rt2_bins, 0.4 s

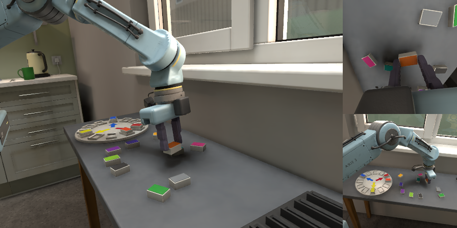R 556 -482 59, 4 -12 -99, -95 -32 0, 35. Camera 299 -921 245, 48 85 -24, 86 -51 -7

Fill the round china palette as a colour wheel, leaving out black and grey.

0 111 192 132 129 128 182 144
